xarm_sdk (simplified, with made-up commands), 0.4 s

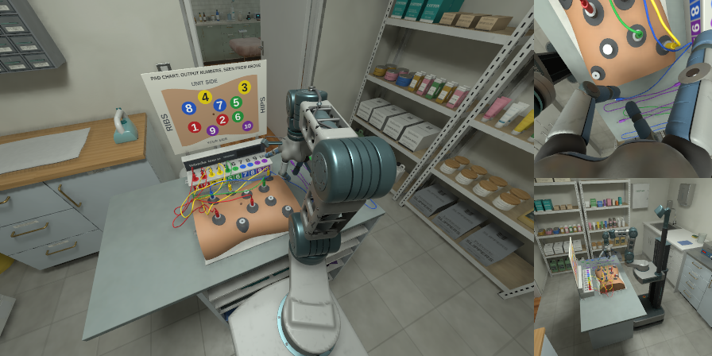R 446 -141 1082, 0 0 -100, 39 -92 0, 20, tips 0 -20 158, 124 0 138, 0 19 158, -124 0 138. Base. Camera 15 132 1569, 65 -27 -71, -38 -93 0
arm.set_servo_cartesian([445.6, -141.4, 1082.2, -179.8, 0.1, 23.1])
arm.set_gripper_position(105)
arm.move_thumb(0.0, -19.7, 157.8)
arm.move_index(124.3, 0.0, 137.8)
arm.move_middle(0.0, 19.2, 157.6)
arm.move_ring(-124.3, 0.0, 137.7)
base.move(0.0, 0.0, 0.0)

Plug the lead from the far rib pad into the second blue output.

arm.set_servo_cartesian([435.1, -169.5, 1070.3, -179.8, 0.0, 58.5])
arm.move_thumb(0.0, -19.6, 157.8)
arm.move_index(123.7, 0.0, 138.3)
arm.move_middle(0.0, 19.5, 157.8)
arm.move_ring(-125.0, 0.0, 137.0)
